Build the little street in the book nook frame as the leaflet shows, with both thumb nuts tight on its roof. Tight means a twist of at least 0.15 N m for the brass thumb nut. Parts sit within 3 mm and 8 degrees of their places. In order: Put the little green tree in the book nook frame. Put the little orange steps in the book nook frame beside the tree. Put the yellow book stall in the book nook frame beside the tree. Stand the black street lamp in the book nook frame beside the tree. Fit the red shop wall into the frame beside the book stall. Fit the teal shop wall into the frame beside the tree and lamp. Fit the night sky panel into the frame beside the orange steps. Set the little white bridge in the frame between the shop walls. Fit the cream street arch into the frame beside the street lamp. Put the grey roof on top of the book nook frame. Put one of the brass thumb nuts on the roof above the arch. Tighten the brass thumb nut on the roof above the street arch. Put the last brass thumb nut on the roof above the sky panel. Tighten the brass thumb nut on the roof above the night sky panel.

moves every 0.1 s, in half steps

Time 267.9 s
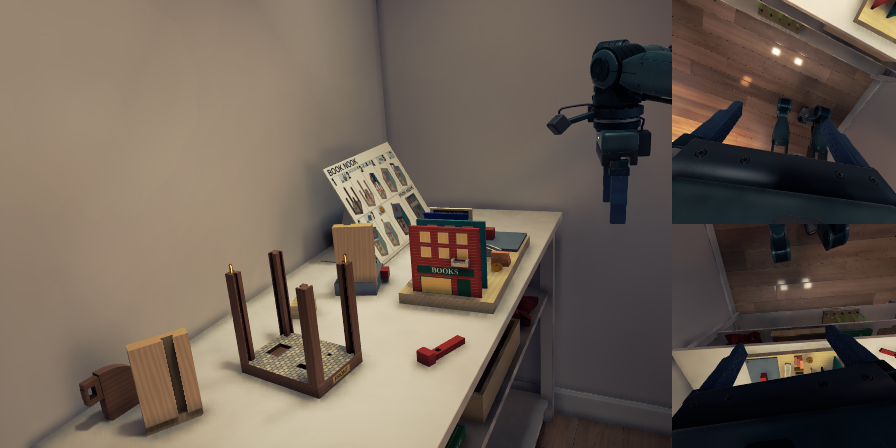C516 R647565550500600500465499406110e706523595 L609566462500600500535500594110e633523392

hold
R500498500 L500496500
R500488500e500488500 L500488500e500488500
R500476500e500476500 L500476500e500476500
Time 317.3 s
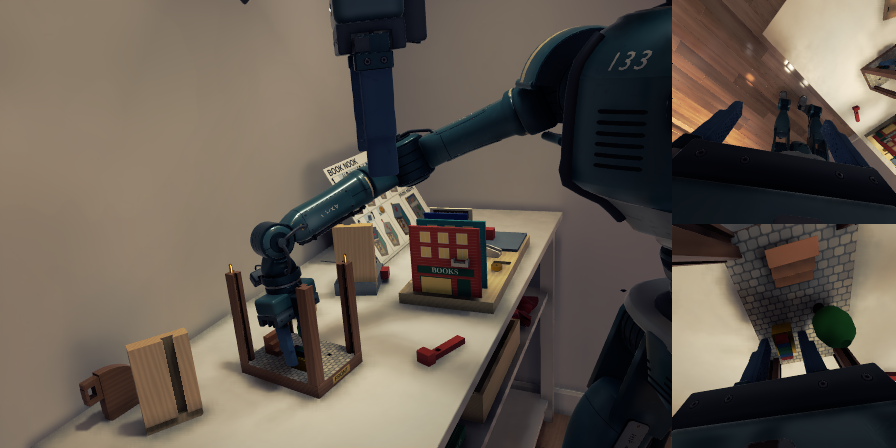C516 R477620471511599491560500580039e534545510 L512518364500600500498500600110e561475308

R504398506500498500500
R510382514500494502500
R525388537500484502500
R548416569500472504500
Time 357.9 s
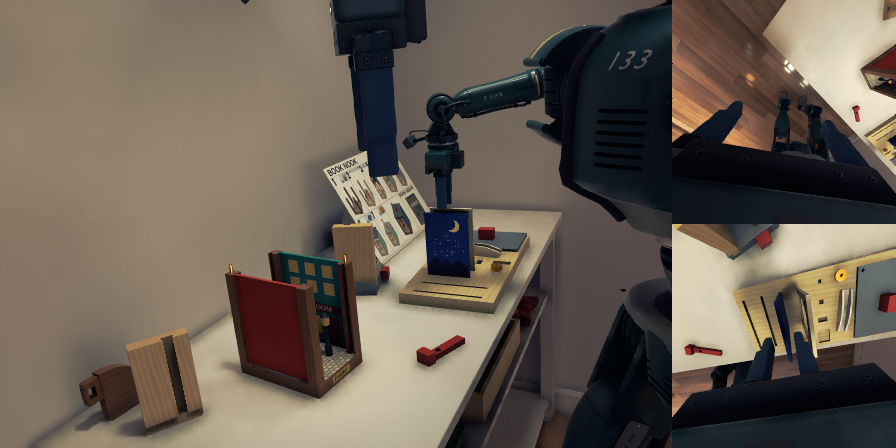C516 R559582558499600501547500588028e632517544 L513518364500600500498500600110e561475308

R500518500
R502536500
R502552500
R500558500
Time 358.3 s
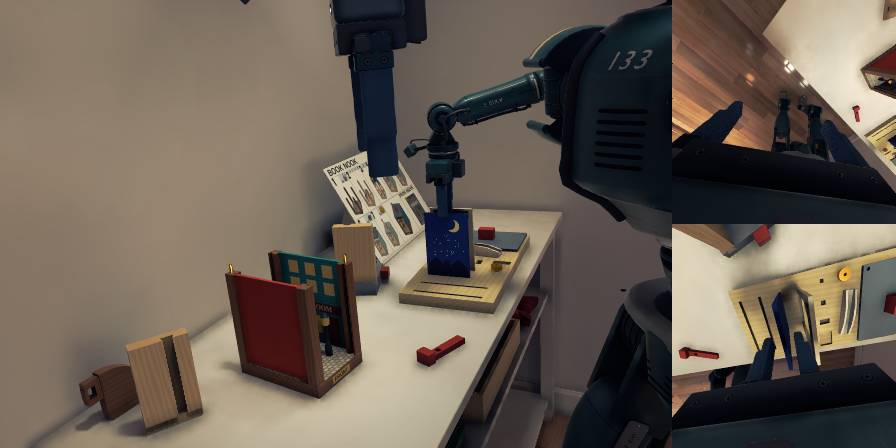C516 R559587558499600501547500588028e631516544 L513518364500600500498500600110e561475308

R500550500
R500534500
R500518498
R500510498
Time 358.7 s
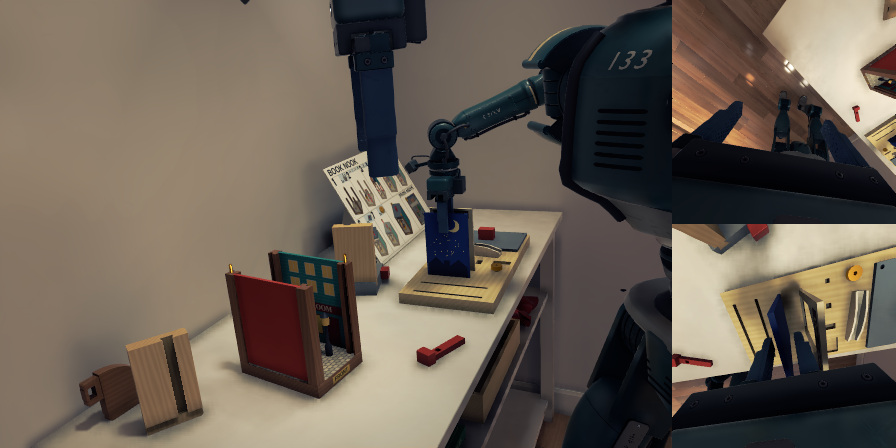C516 R559597558499600501547500588028e629516545 L513518364500600500498500600110e561475308

hold
hold
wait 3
R500500500500500500472
hold
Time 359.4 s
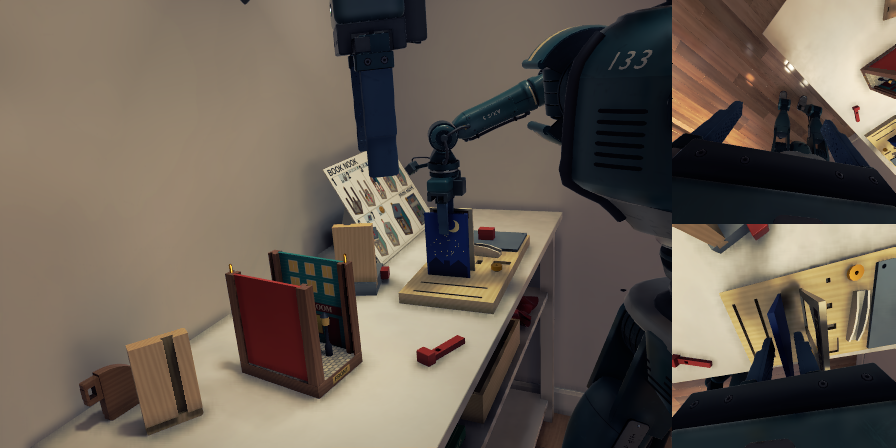C516 R559598558499600501547500588028e629516545 L513518364500600500498500600110e561475308

hold
hold
hold
hold
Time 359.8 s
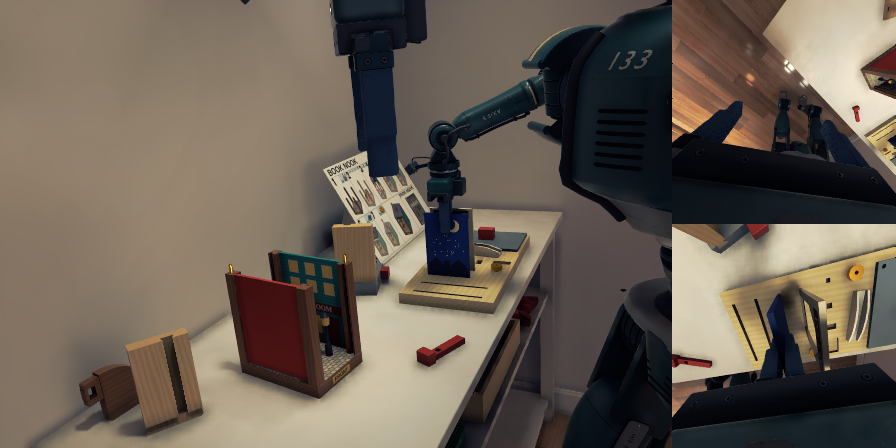C516 R559598558499600501547500588005e629516545 L513518364500600500498500600110e561475308

R500490500
R500472500e508506496
R500454500
R498442500
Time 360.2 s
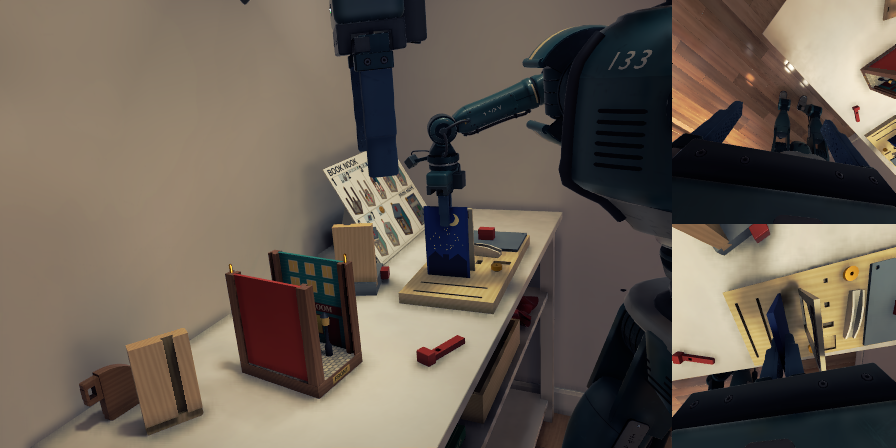C516 R559592558499600501547500588005e630517545 L513518364500600500498500600110e561475308

R498424500
R496398498e510500494
R478390486500492500500e492502504 Le500498502
R449400467500478500500e456502519
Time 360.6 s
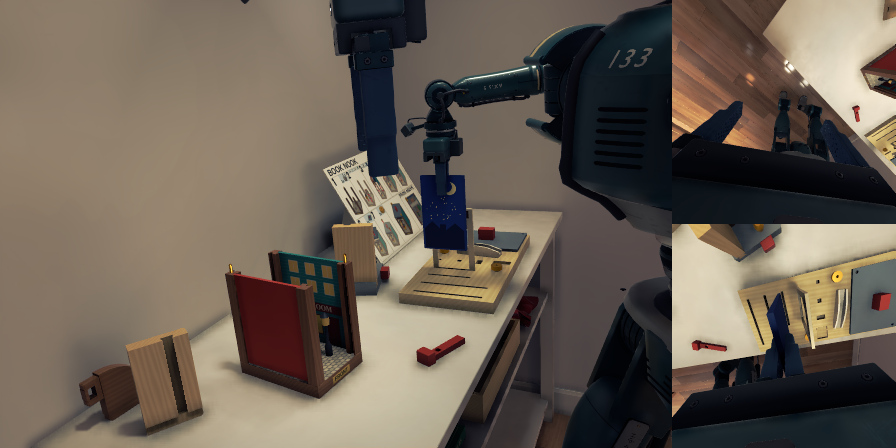C516 R557572557498600501545500589005e632516544 L513518364500600500498500600110e561475308

R419422448500466498500e423500530 Le500498502
R399446438500460500500e397502534
R394464432500458500500
R392466430500456500500
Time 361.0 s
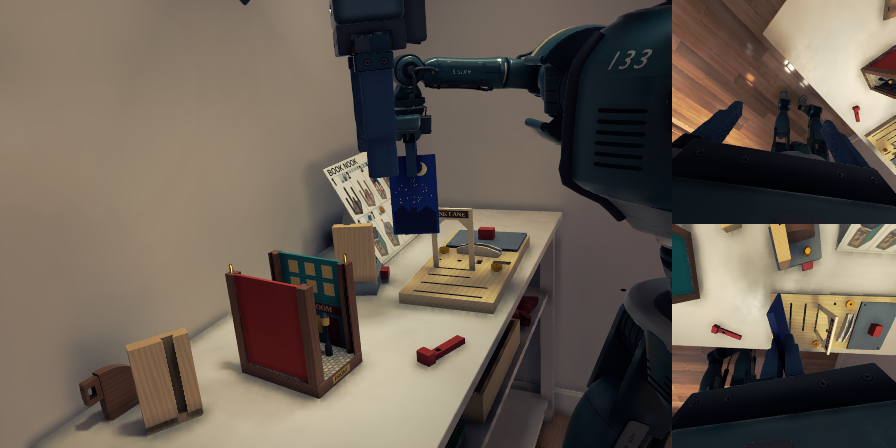C516 R538560544499600500519500598005e612516551 L513518364500600500498500600110e561475308

R392468430500456500500
R392468430500456502500
R392468430500456502500
R392468430500456502500
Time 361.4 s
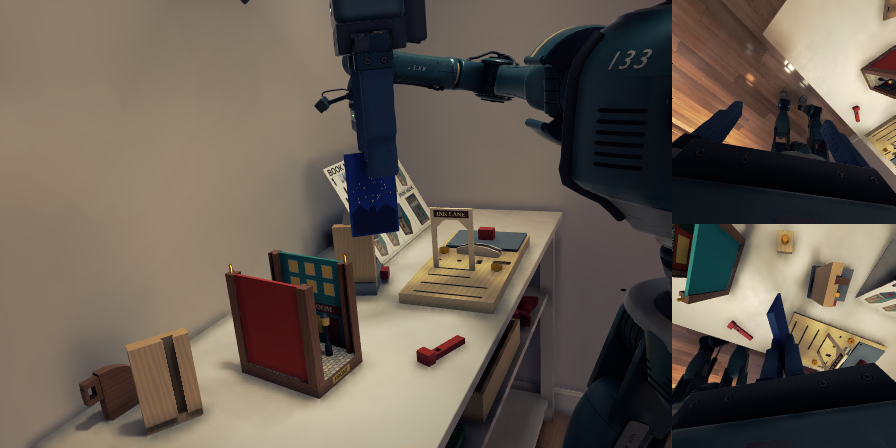C516 R514553530499600500486500599005e585516551 L513518364500600500498500600110e561475308

R392468430502456500500
R392466430502456500500
R392466430500456502500
R392468430500456502500e394476432
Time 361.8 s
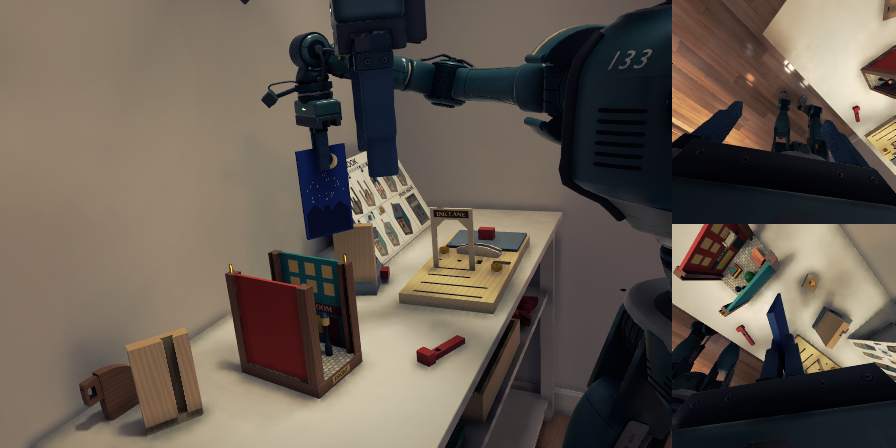C516 R491546515499600500455500589005e558515541 L512518364500600500498500600110e561475308

R392468430500456502500
R390466429502456502500
R395468434502458502500
R403470440502460502500
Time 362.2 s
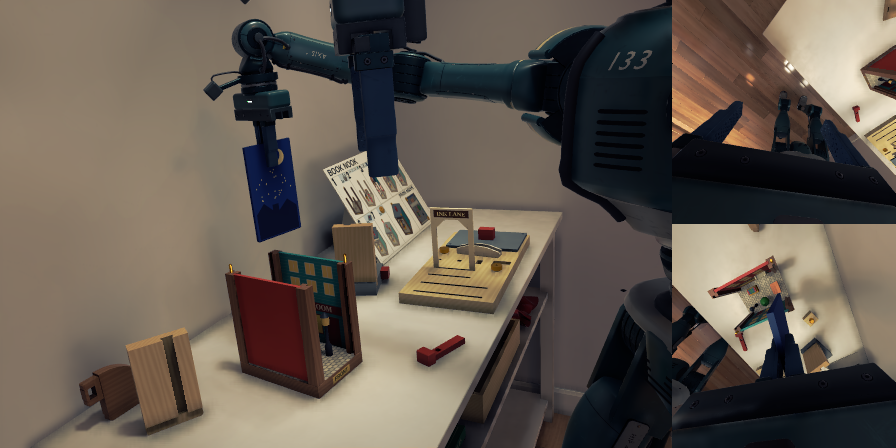C516 R468539500500600500429500571005e537508521 L512518364500600500498500600110e561475308

R429486456500470502500
R461510477500484502500
R484524496
R494520500
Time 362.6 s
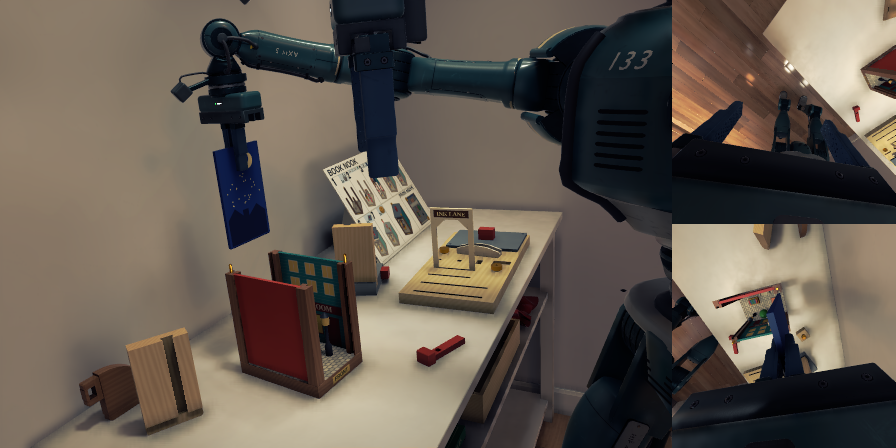C516 R458540494499600499420500560005e529506509 L513518364500600500498500600110e561475308

R498510500
R500502500500498500500
hold
R500498500500500500500
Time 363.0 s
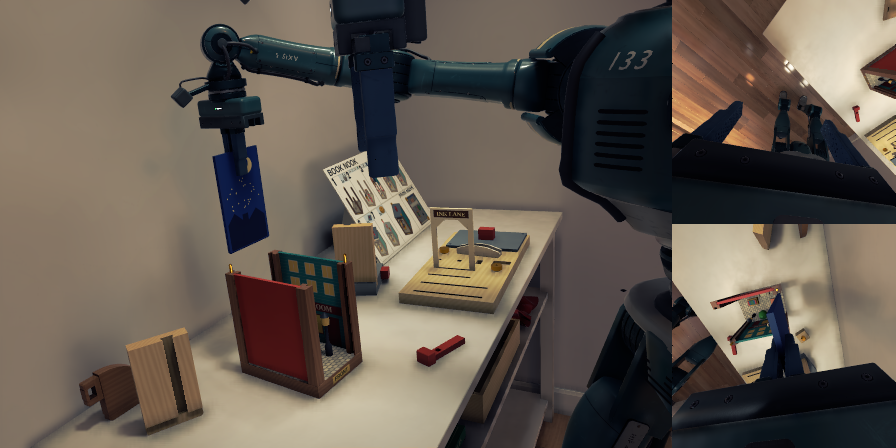C516 R458541494499600499419500559005e529507509 L513518364500600500498500600110e561475308

hold
hold
hold
R502514500
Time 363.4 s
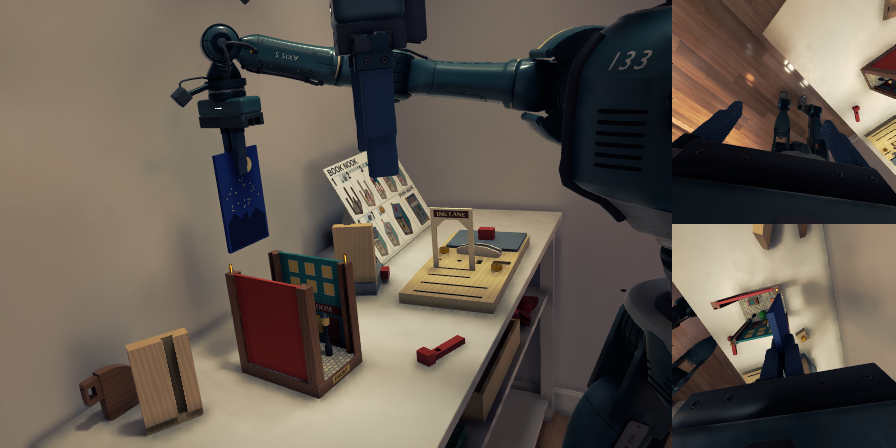C516 R458541493499600499419500559005e529507509 L513518364500600500498500600110e561475308

R504528498498500498500
R502532500
R500526500
R500516500
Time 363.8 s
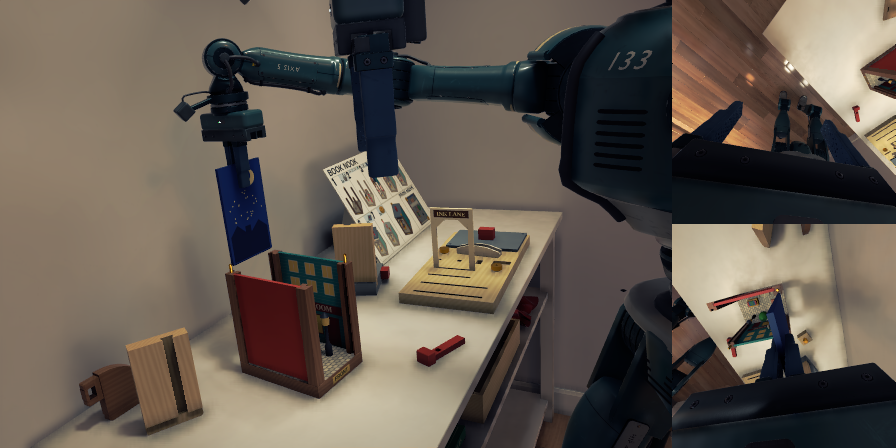C516 R458547493500600499419501559005e529510511 L512518364500600500498500600110e561475308

R502510500
hold
hold
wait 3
R498500500
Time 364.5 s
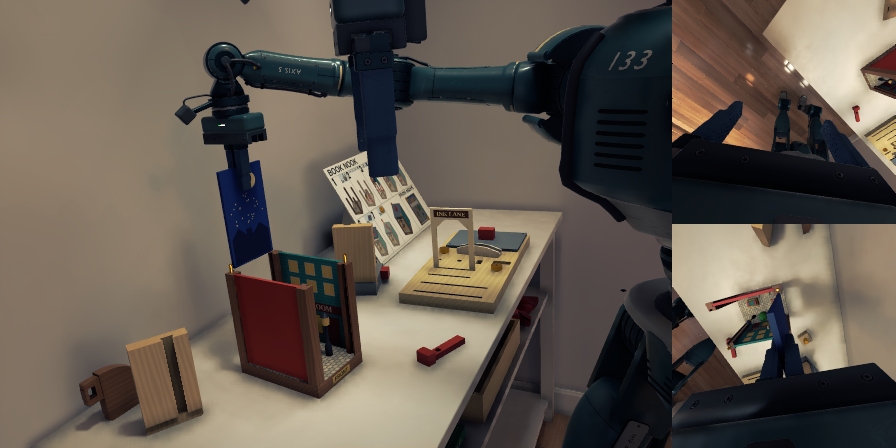C516 R459548493500600499419501559005e530510511 L513518364500600500498500600110e561475308

hold
hold
R500502500
R500508500
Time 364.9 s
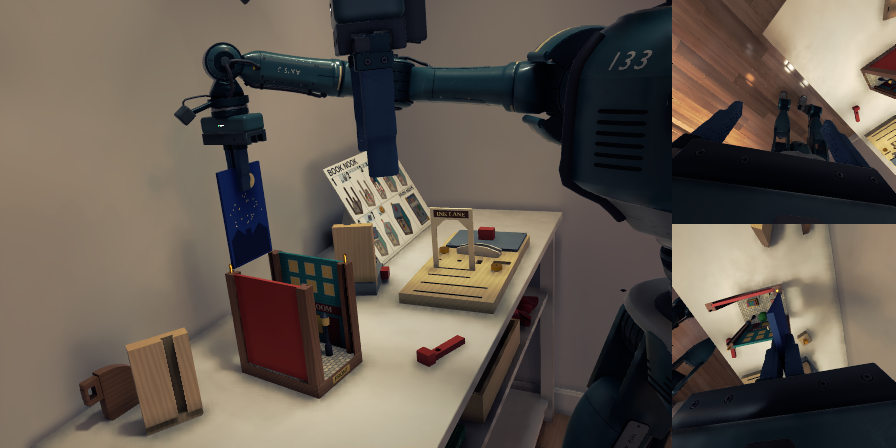C516 R458548493500600499419501559005e529510511 L513518364500600500498500600110e561475308

R500514500
R500516500
R500514500
R500508500
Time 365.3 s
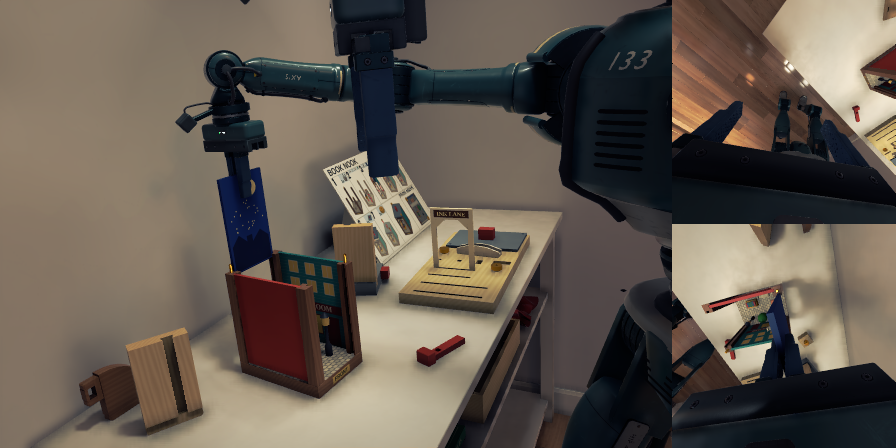C516 R458551493500600499420501559005e530512512 L513518364500600500498500600110e561475308

hold
R500500500
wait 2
R500530500
R500562500
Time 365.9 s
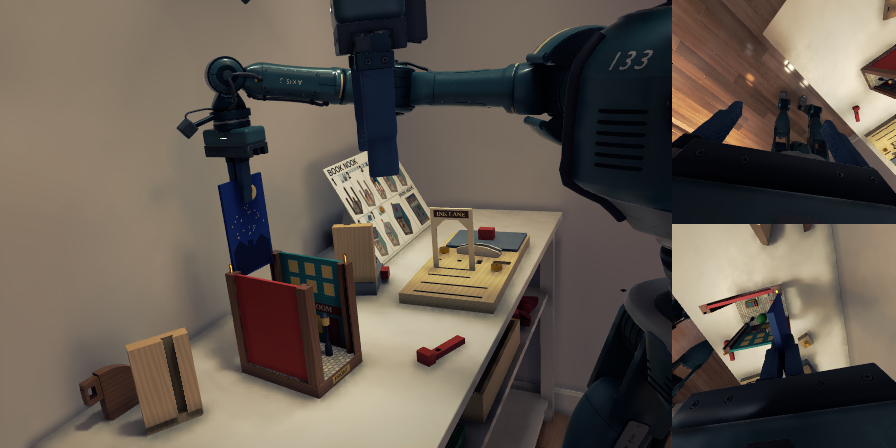C516 R458556493500600499419501559005e530513512 L513518364500600500498500600110e561475308

R500582500
R500582500
R500584500
R500586500
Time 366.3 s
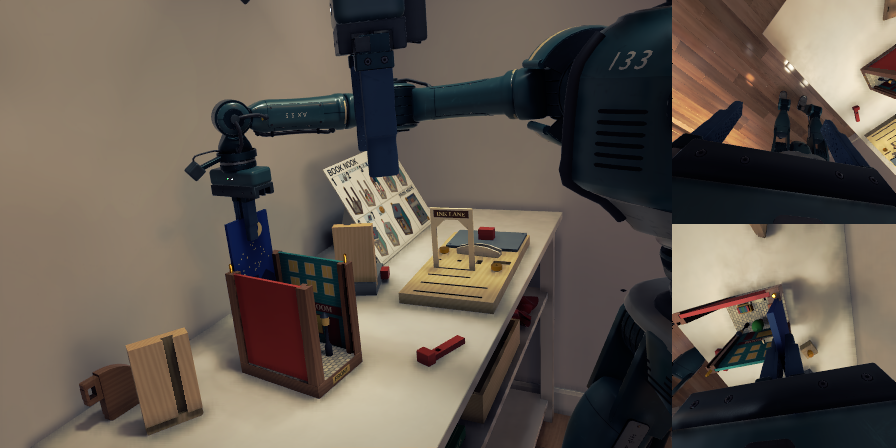C516 R458574493500600499420501559005e531521513 L513518364500600500498500600110e561475308

R500586500
R500580500
R500566500
R500550500
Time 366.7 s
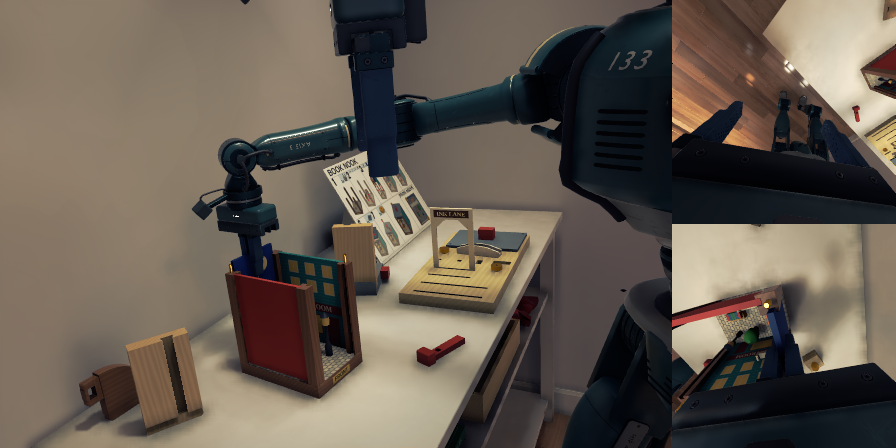C516 R458589493500600499420501560005e531529513 L513518364500600500498500600110e561475308

R498536500
R500524500
R498512500
hold
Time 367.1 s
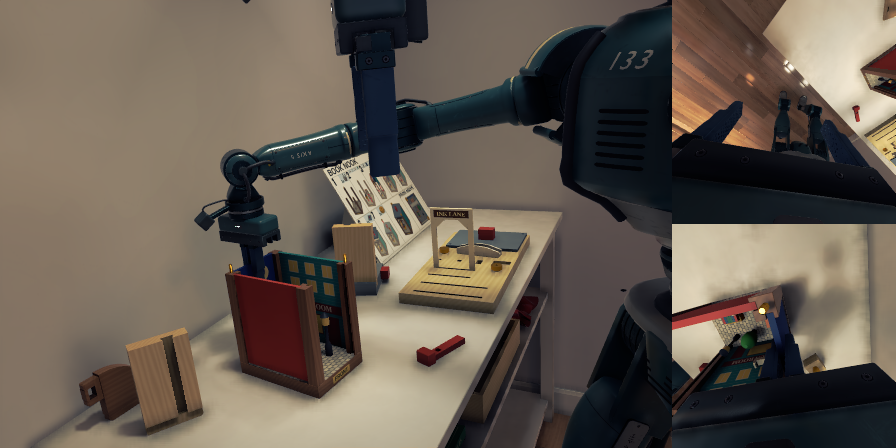C516 R458593493500600499420501559005e531531512 L513518364500600500498500600110e561475308

hold
hold
R500506500500500500523
hold
hold
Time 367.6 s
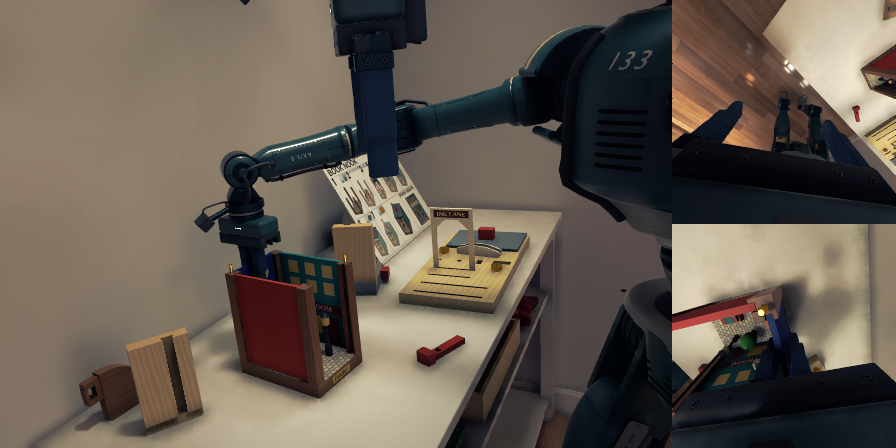C516 R458594493500600499420501559020e531531512 L512518364500600500498500600110e561475308

hold
hold
hold
R500492500
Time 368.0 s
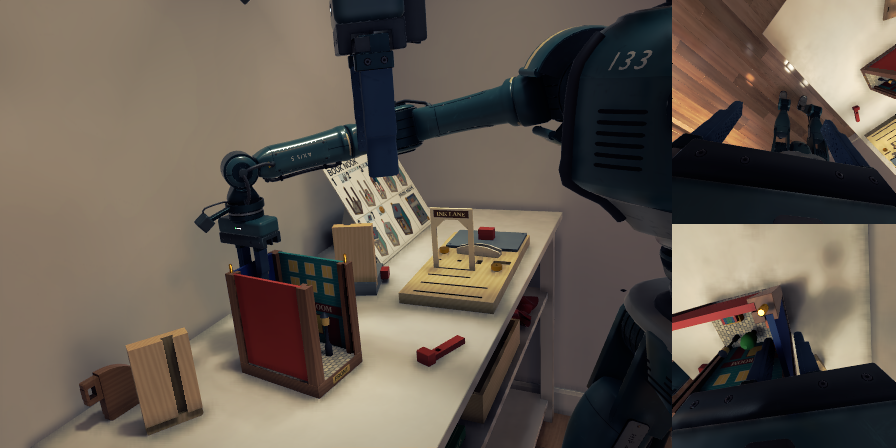C516 R458594493500600499420501559028e531531512 L513518364500600500498500600110e561475308

R500476500
R500452500
R500428500
R514414512500504500500
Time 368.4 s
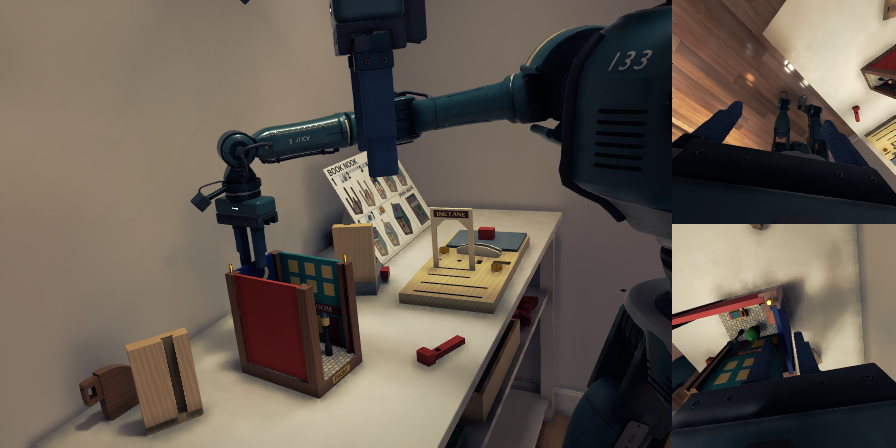C516 R459582493500600499420501559028e531527513 L513518364500600500498500600110e561475308

R539414531500514498500
R569438552498524498500
R590476568498532500500
R602502578500536500500
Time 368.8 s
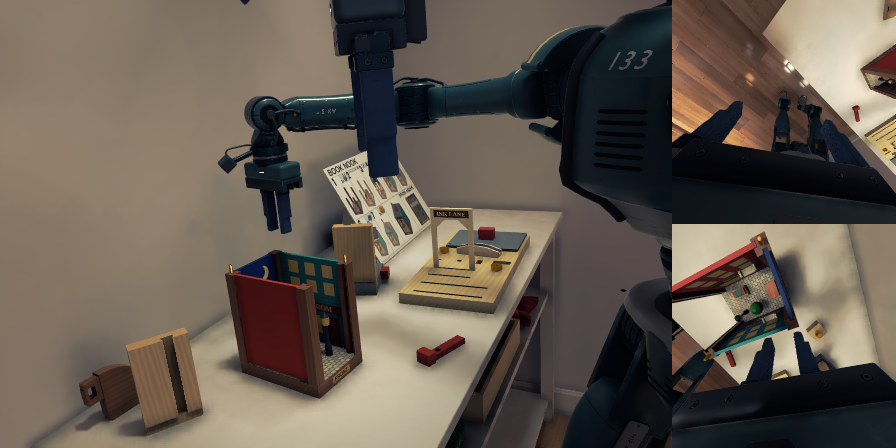C516 R474572505499600499432500573028e542523528 L513518364500600500498500600110e561475308

R606510580500538498500
R606510578498538498500
R606510578498538498500
R604510580500538498500
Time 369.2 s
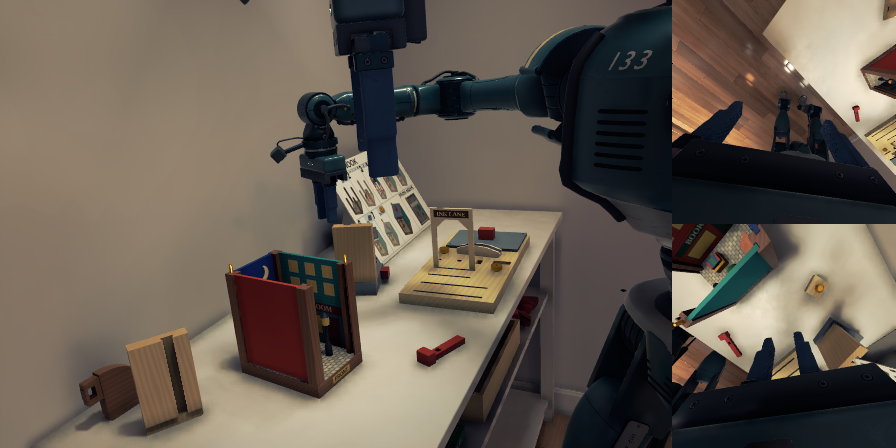C516 R493573520499600499452501588028e565522545 L513518364500600500498500600110e561475308

R604510578500538498500
R604508578500536498500
R604508578500536500500
R604508580500538500500
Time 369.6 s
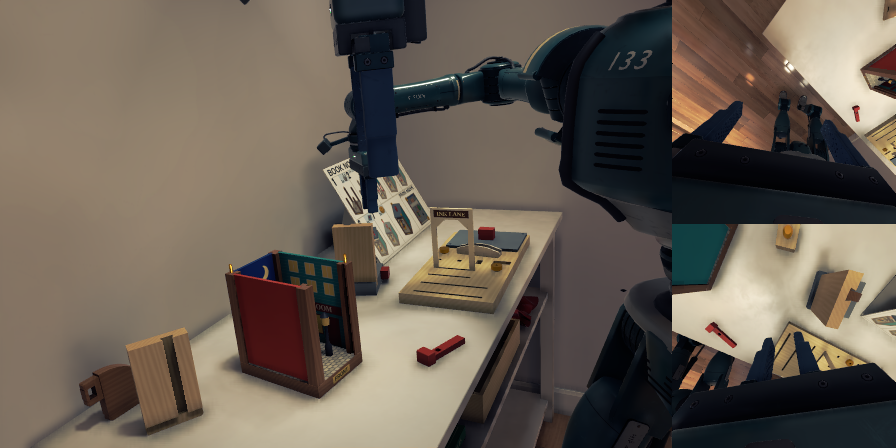C516 R518575539498600499481500598028e590518552 L513518364500600500498500600110e561475308

R604508578500538498500e612472503
R604508578500536498500e608476492
R602508578500536500500e604478484
R602508578500536500500e592482480
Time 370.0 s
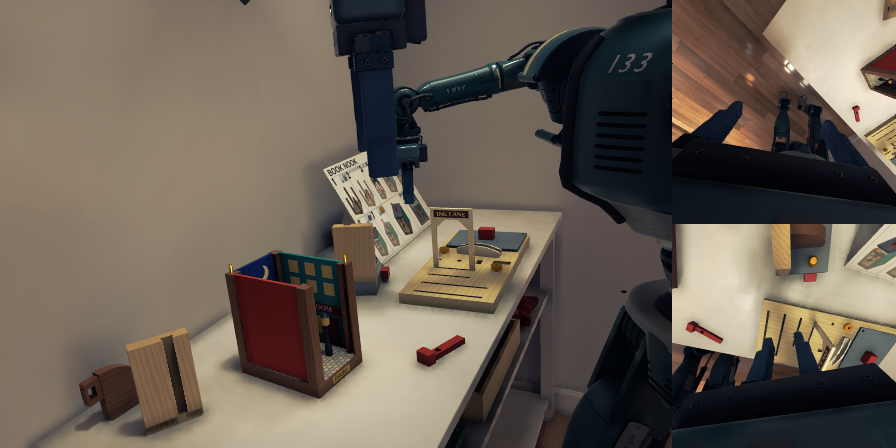C516 R541577555498600500508500600028e613512550 L513518364500600500498500600110e561475308

R604506578500536498500
R602506578500538500500
R602508580500538500500
R604508580500536498500e559490471
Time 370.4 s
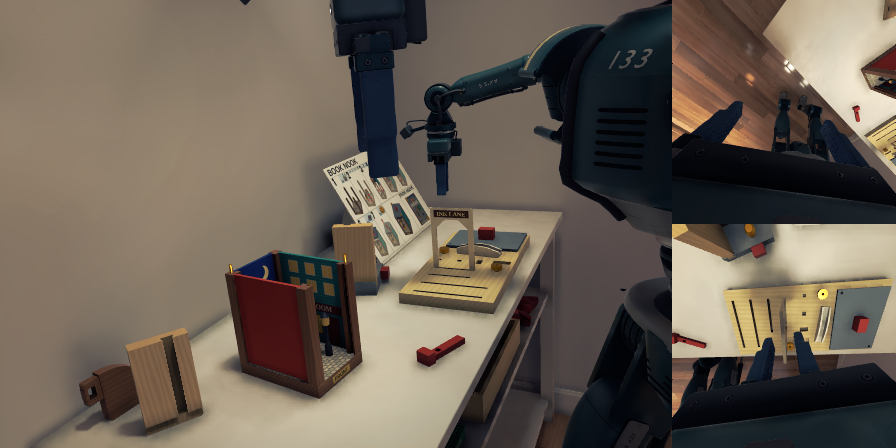C516 R563578572498600500535501594028e630508544 L513518364500600500498500600110e561475308

R604510578500536498500e551496473
R594526572502534500500e538502479
R581556562502530500500e522510489
R555584543500520500500e498520504
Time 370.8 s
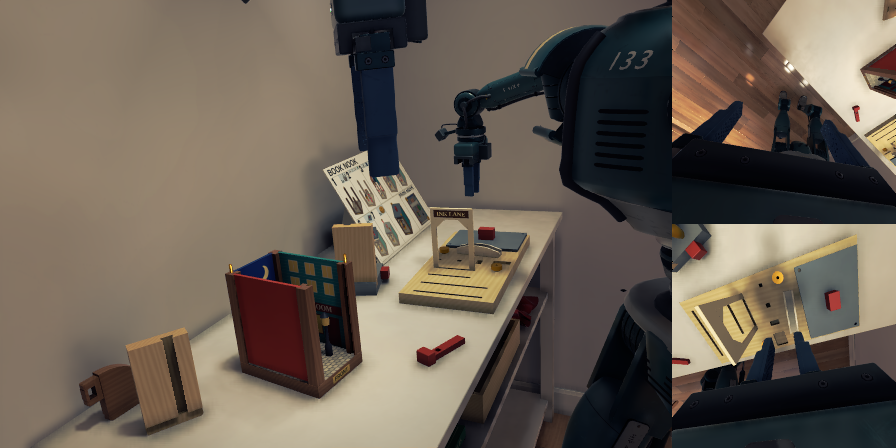C516 R580584585498600500554501584028e638509540 L513518364500600500498500600110e561475308

R526598521e488526510
R506586506502502498500
R500560500
R500536498
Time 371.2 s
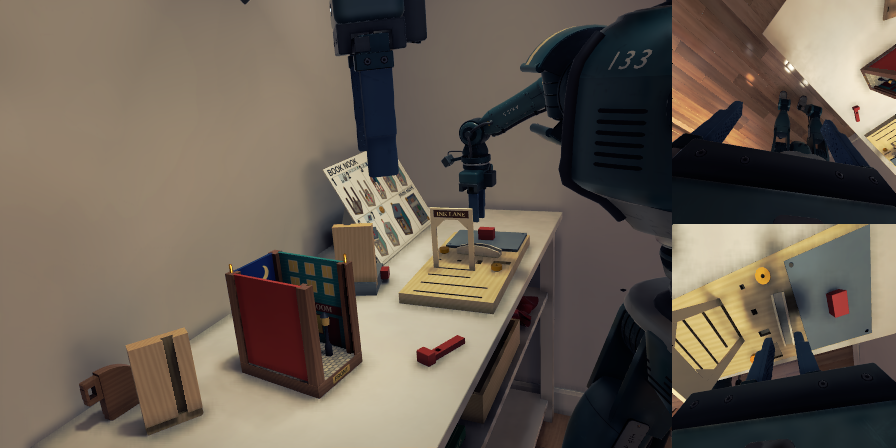C516 R584603587499600501557500582028e634513542 L513518364500600500498500600110e561475308

R500520500
R500510500
hold
hold
hold
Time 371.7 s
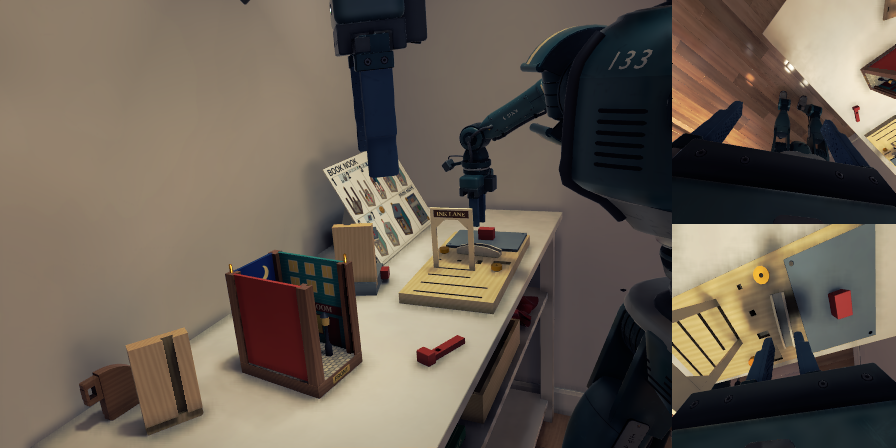C516 R584605587499600501557500582028e634514543 L513518364500600500498500600110e561475308

hold
hold
R500516500500500500510
R500532502
R498538502498500500500
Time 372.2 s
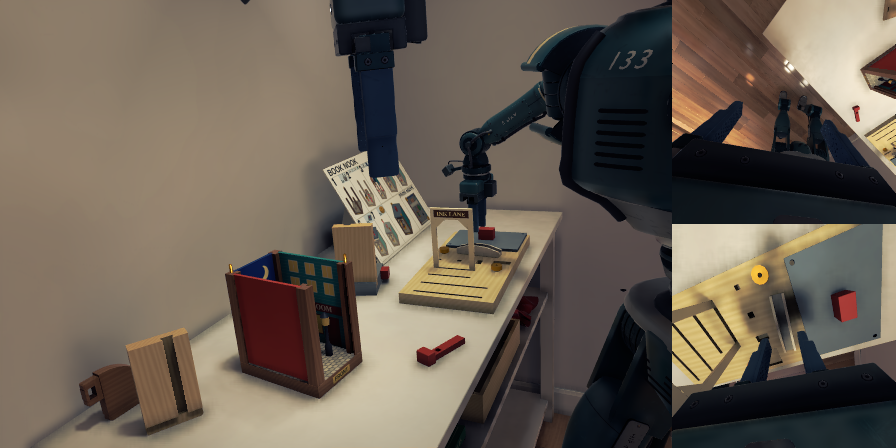C516 R584609588499600501557500582038e632515544 L513518364500600500498500600110e561475308

R498538502e486518508
R500544500e488520508
R500548500
R500542500
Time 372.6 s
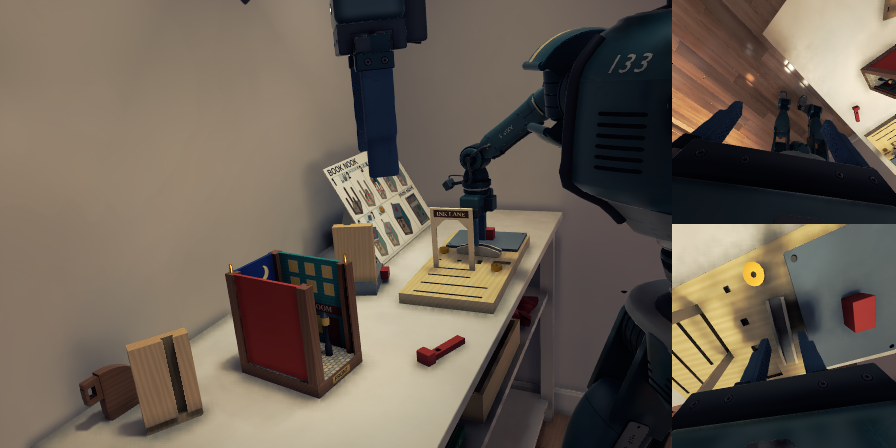C516 R584618588499600500557500582038e628519546 L513518364500600500498500600110e561475308

R500532500
R500520500
R500510500
R500504500
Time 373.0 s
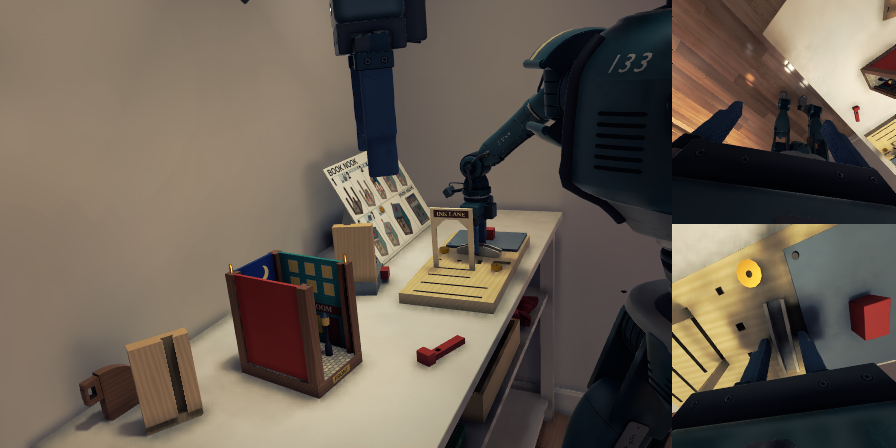C516 R584622588499600500557500582038e626520547 L513518364500600500498500600110e561475308

hold
hold
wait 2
R500500500500500500462
hold
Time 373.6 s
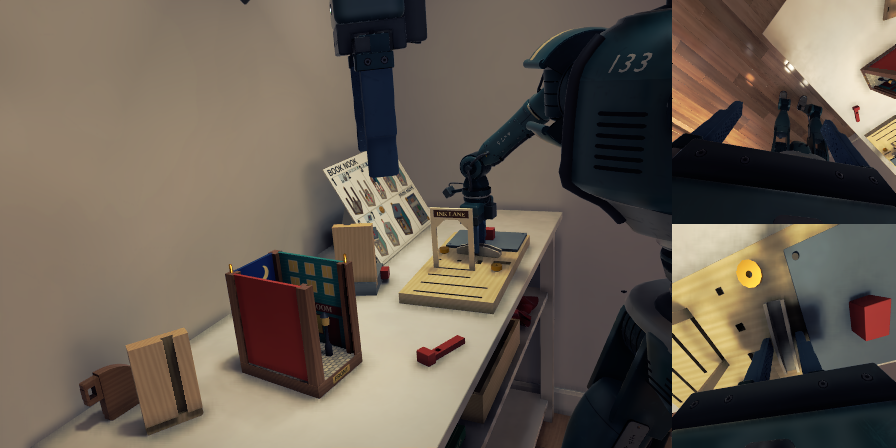C516 R583622588499600500557500582028e626520547 L513518364500600500498500600110e561475308

hold
hold
hold
hold
R500490500
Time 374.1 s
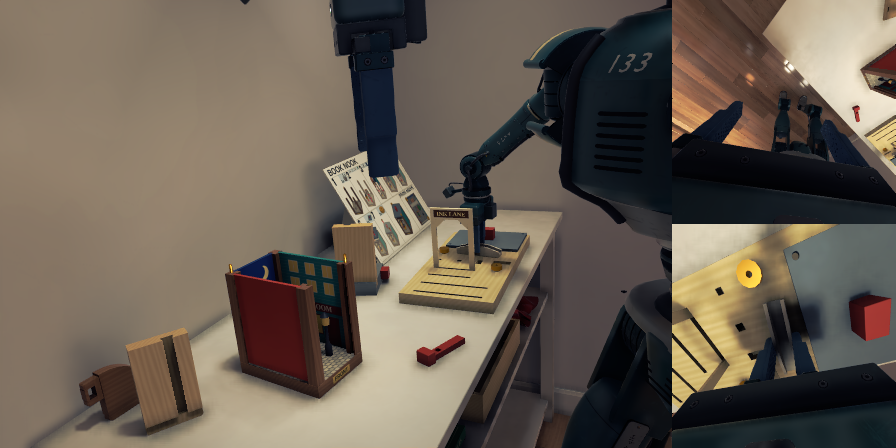C516 R583622588499600500557500582023e626520547 L513518364500600500498500600110e561475308

R500470500
R500440500e532480489
R500412500e540474481 Le502496498
R500390498e545466477
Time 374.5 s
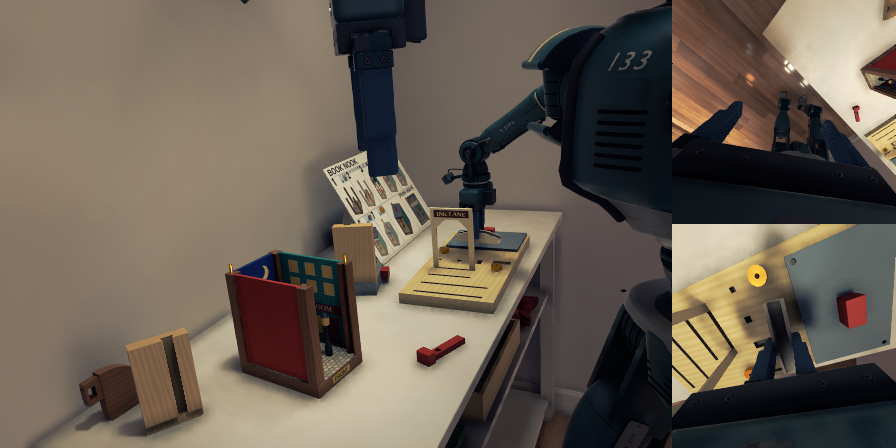C516 R583613588499600500557500582023e631516544 L513518364500600500498500600110e561475308

R500376498e541462477 Le496506498
R486374490500496500500e532464479
R465382469498486500500e514468488
R439410447498476500500e498476498
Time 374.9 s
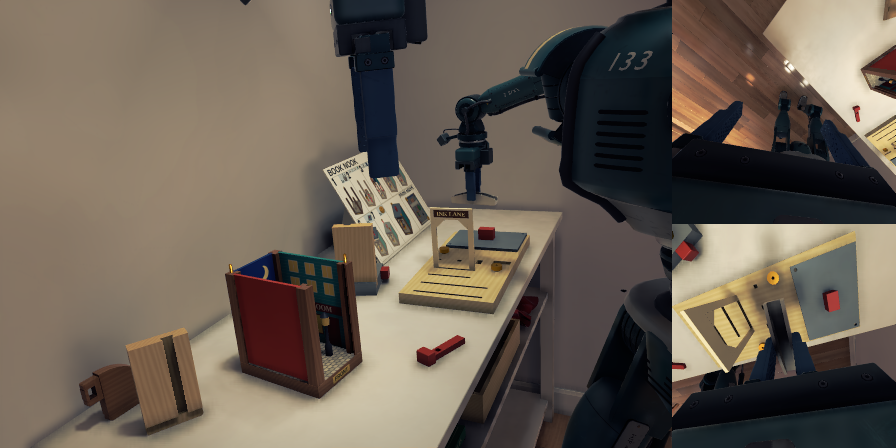C516 R582587586499600501556500583023e638509540 L513518364500600500498500600110e561476308

R418450426498468500500e482492510
R402480412498462500500
R396490408498460500500
R398492408500460500500
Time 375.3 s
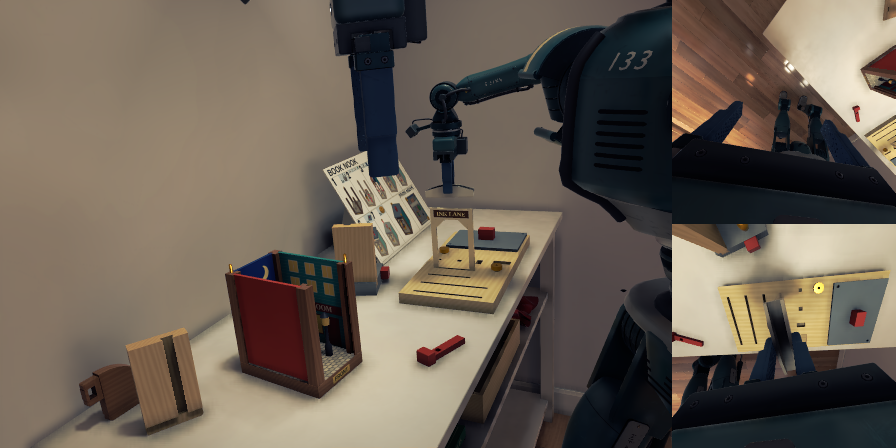C516 R561577568499600500530500595023e631508544 L513518364500600500498500600110e561475308

R398494410500462502500
R400494410498462500500e419524530
R400494410498460500500e409528526
R398492410500460502500
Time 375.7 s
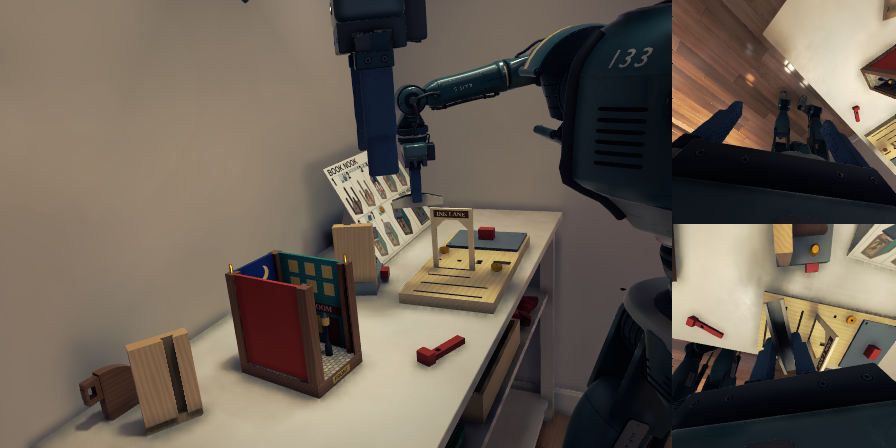C516 R539576549499600499502501600023e614512550 L513518364500600500498500600110e561475308

R400494410500462500500
R398492410500462500500
R400494410498462500500
R400494412500460502500e380526487
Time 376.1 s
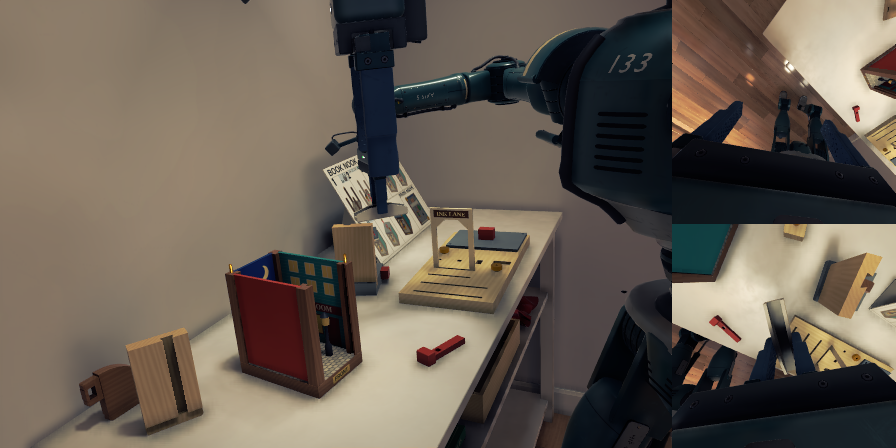C516 R518575530500600499474501596023e590519551 L513518364500600500498500600110e561476308

R400492412500460502500e377518473
R400492410500460502500
R400494410500462502500
R400494410500462500500
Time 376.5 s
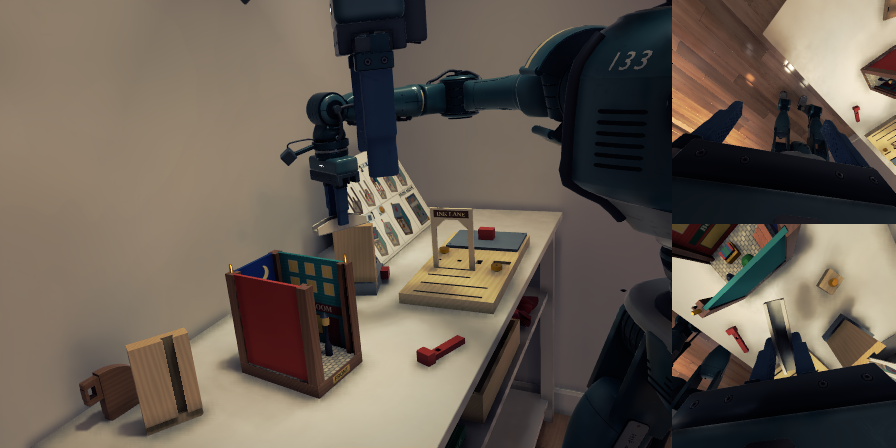C516 R496573511500600498447501585023e564523544 L513518364500600500498500600110e561475308

R398492410500462500500
R402492414500462502500
R410494420500464502500
R429496436500472502500
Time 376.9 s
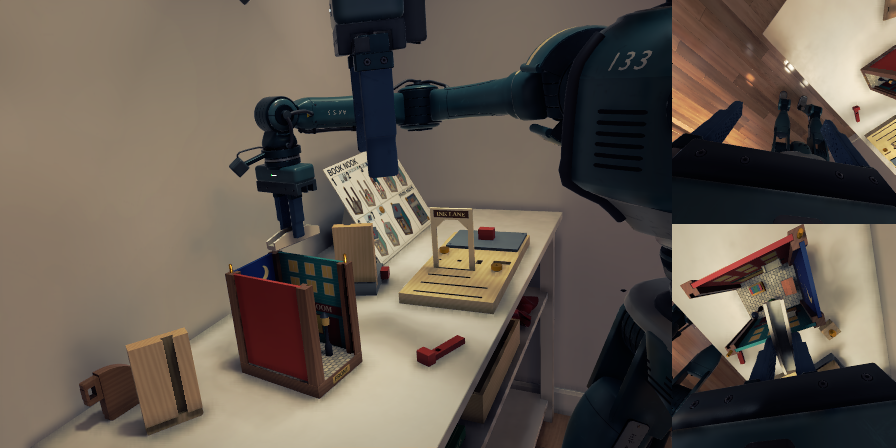C516 R478572495501600498428502570023e542524528 L512518364500600500498500600110e561475308

R451496457500482502500
R471498475500488502500
R484500488
R492500494
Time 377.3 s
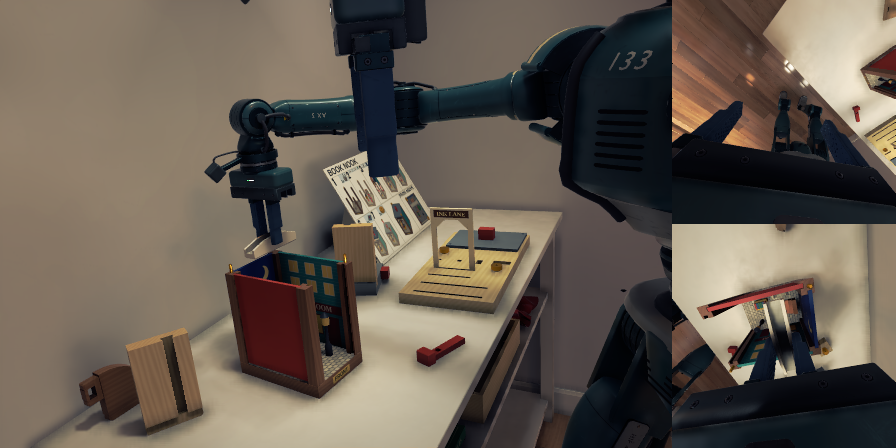C516 R468571486500600498420501559023e535524520 L513518364500600500498500600110e561475308

hold
hold
hold
hold
R500500500500498500500
